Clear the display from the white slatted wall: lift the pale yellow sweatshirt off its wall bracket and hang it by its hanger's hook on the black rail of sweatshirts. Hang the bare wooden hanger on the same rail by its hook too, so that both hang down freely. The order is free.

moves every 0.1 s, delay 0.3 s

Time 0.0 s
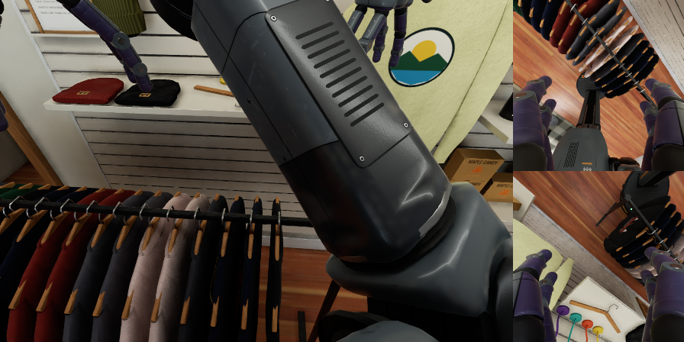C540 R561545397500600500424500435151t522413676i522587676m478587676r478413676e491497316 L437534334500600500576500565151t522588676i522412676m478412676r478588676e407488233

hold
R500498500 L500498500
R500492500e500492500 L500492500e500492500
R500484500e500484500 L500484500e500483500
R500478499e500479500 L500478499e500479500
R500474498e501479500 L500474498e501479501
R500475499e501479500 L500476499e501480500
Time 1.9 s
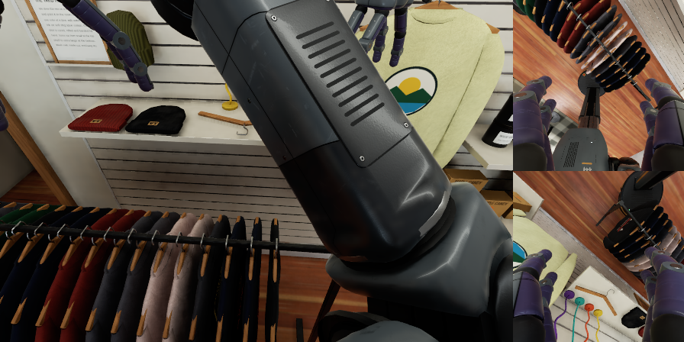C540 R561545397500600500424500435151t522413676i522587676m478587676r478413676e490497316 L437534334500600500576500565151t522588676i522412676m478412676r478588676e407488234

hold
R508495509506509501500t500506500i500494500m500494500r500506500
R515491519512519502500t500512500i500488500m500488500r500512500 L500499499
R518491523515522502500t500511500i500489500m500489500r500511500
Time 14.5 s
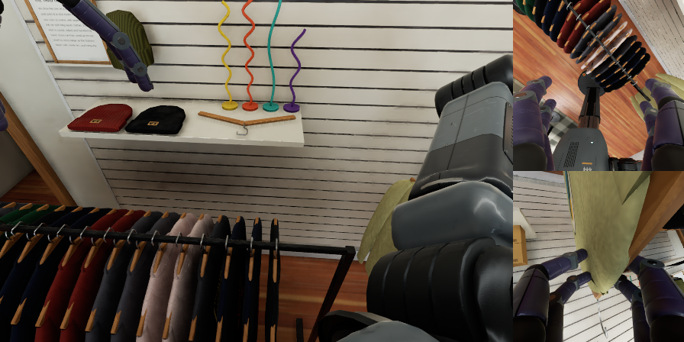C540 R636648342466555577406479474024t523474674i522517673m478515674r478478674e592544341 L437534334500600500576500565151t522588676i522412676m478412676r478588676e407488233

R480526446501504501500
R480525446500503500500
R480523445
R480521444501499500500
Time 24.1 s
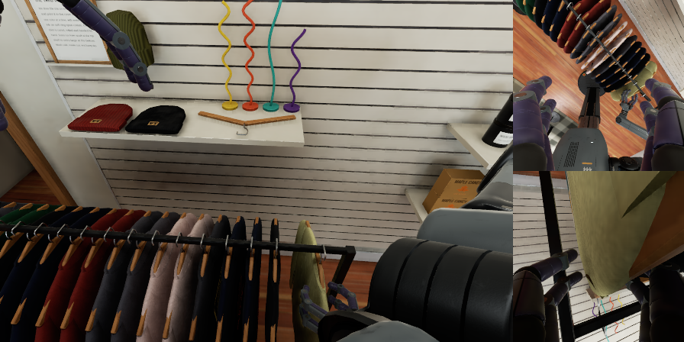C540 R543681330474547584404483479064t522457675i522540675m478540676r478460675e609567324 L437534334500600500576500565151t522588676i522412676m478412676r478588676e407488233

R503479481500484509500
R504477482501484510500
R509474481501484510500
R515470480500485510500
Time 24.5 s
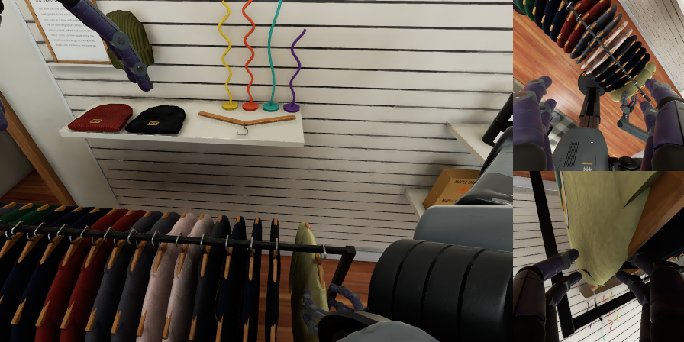C540 R544675324456545578410473464063t522459676i522541675m478541676r478459675e606559329 L437534334500600500576500565151t522588676i522412676m478412676r478588676e407488233

R522467479499486509500
R524469480498488508500
R515481488
R504494496501498503500
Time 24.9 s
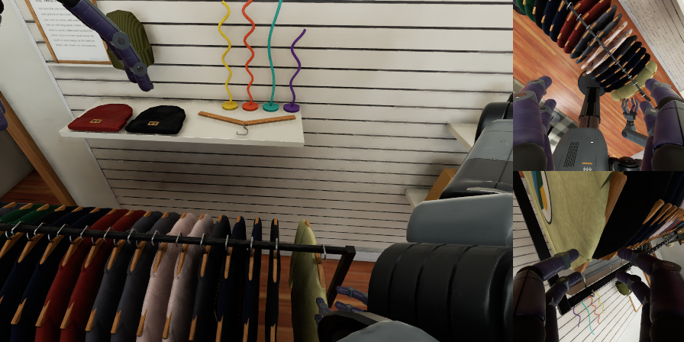C540 R548664316436538567423463448063t522459676i522541675m478541676r478459675e602552334 L437534334500600500576500565151t522588676i522412676m478412676r478588676e407488233

hold
hold
R500499500500500500500
hold
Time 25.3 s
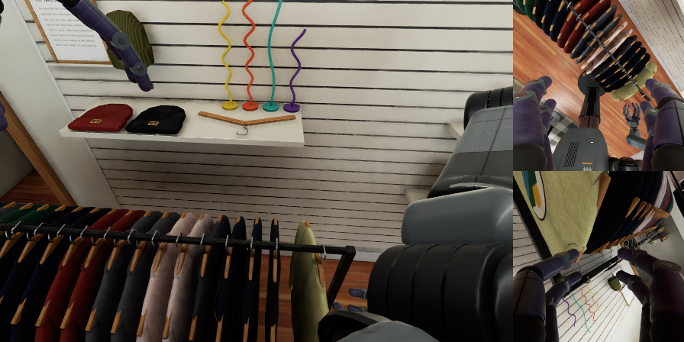C540 R553657311428535560430457442063t522459676i522541675m478541676r478459675e598547337 L437534334500600500576500565151t522588676i522412676m478412676r478588676e407488233

R500500500
hold
R513496507499498500500t500508500i500492500m500492500r500508500
R535487521497493500500t500512500i500489500m500488500r500511500
R547480532496490499500t500512500i500489500m500488500r500511500
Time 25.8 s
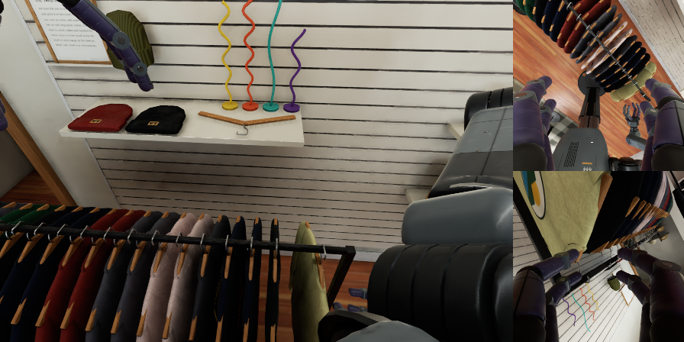C540 R553657311428535560430457442063t522459676i522541675m478541676r478459675e598547337 L437534334500600500576500565151t522588676i522412676m478412676r478588676e407488233

R547476539494490498500t500502500i500497500m500497500r500503500
R541474544493491496500t500510497i500486497m500486496r500514497
R533472548493493494500t500501500i500499500m500499500r500501500
R522471551494495494500t500509498i500488497m500487497r500511497e461466506
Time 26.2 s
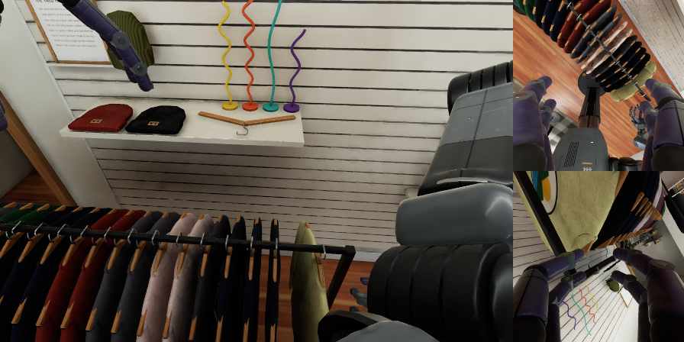C540 R567651321423539550436455437041t522471676i522531675m478530676r478470675e584536345 L437534334500600500576500565151t522588676i522412676m478412676r478588676e407488234

R512472554495497494500t500498502i500502502m500503502r500497502e463466501
R504475556496498494500t500504499i500493499m500494499r500507499
R497477559496499495500t500496501i500504502m500506502r500496502
R490479560496500495500m500504501
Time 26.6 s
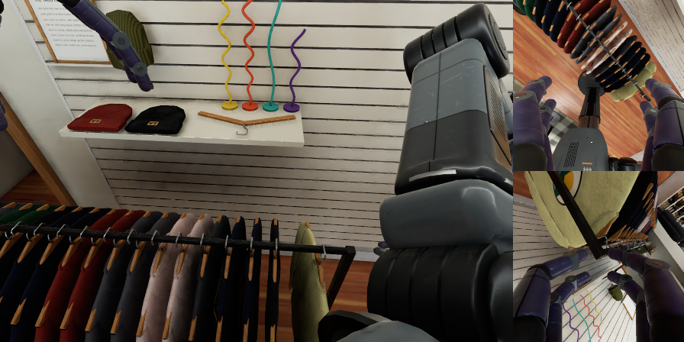C540 R581639342422551537439453436027t522477675i522523674m478522674r478477674e566521348 L437534334500600500576500565151t522588676i522412676m478412676r478588676e407488233

R484481560497501494500
R480482559498501494500
R477482557499502494500
R474482555499503494500i500501500
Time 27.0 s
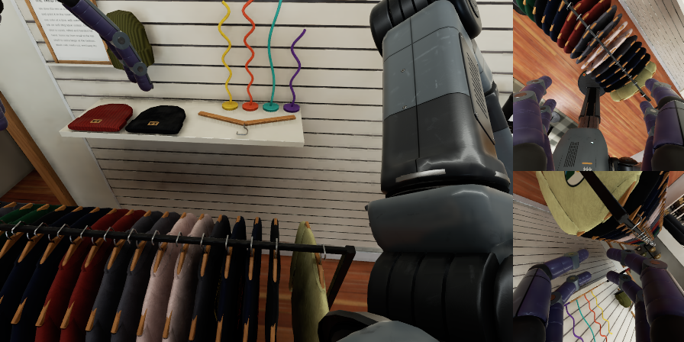C540 R578629368426560531436454438032t522474675i522525676m478525676r478475676e549511347 L437534334500600500576500565151t522588676i522412676m478412676r478588676e407488233

R471483554499503493500
R469484554499504493500
R468485554500504493500
R466485553501505493500e463501493
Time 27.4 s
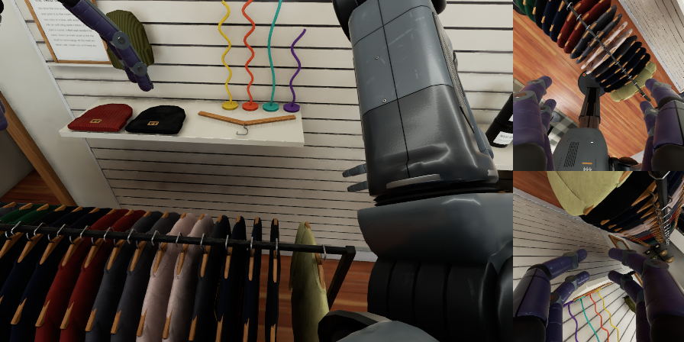C540 R568622394433567531431458441033t522473676i522526676m478526676r478474676e534506344 L437534334500600500576500565151t522588676i522412676m478412676r478588676e407488233

R464486551501506492500e458506493
R463487549501506492500e462506492
R461486549502506492500
R460486548504507493500
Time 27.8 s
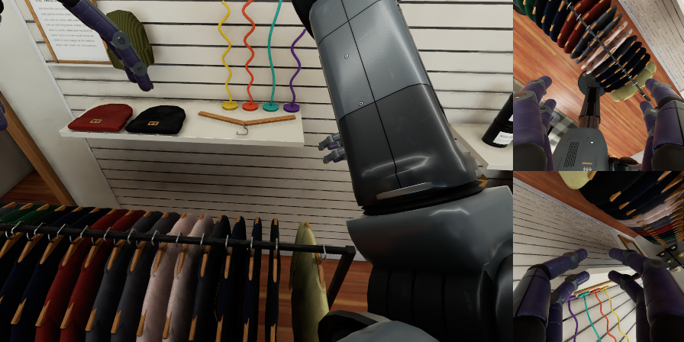C540 R554615418442574535423466446034t522473676i522526676m478526676r478474676e517506341 L437534334500600500576500565151t522588676i522412676m478412676r478588676e407488233

R459488547504508493500
R458489546505508492500
R456490545506508492500
R455491544507509493500
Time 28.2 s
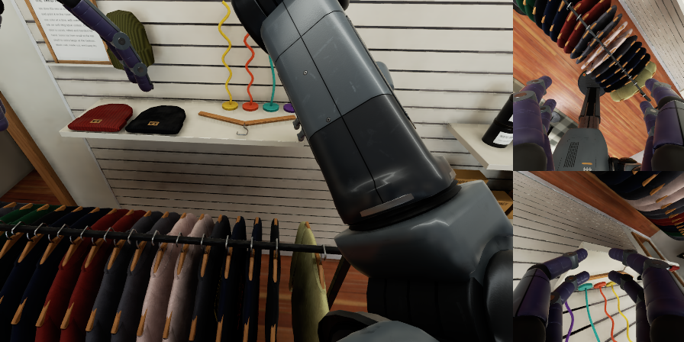C540 R539610437453578540416475452034t522473676i522526676m478526676r478474676e507508338 L437534334500600500576500565151t522588676i522412676m478412676r478588676e407488233

R455491543508510493500
R454491542509511494500e477518493
R452491541511511495500e479519493
R461492532510508496500
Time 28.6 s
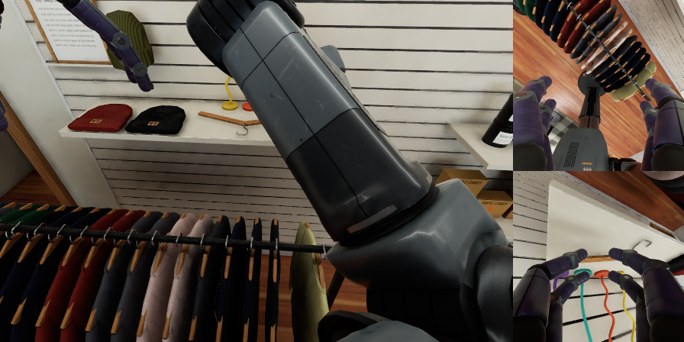C540 R518605460469579553408489462034t522473676i522527676m478526676r478474676e492516334 L437534334500600500576500565151t522588676i522412676m478412676r478588676e407488233

R481497515505504498500
R498499503
hold
hold
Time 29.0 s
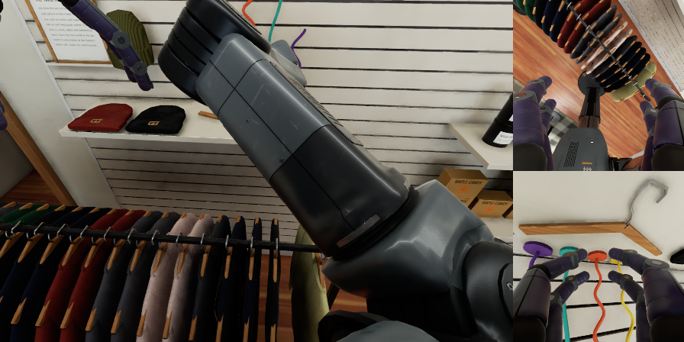C540 R500601475481574565404499473034t522473676i522527676m478526676r478474676e486521332 L437534334500600500576500565151t522588676i522412676m478412676r478588676e407488233

hold
hold
R500501500
R501501500
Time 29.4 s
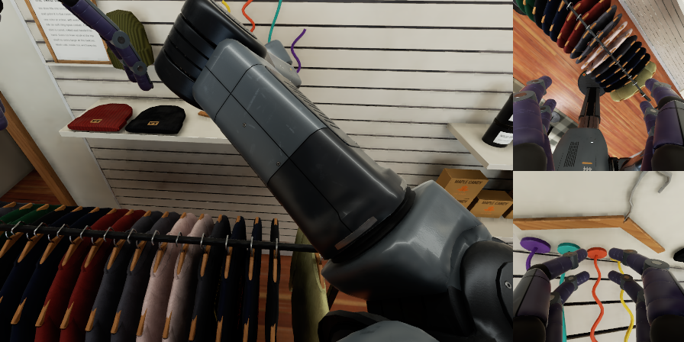C540 R499601476482573566403499475034t522473676i522527676m478526676r478474676e485522332 L437533334500600500576500565151t522588676i522412676m478412676r478588676e407488233

hold
hold
hold
hold
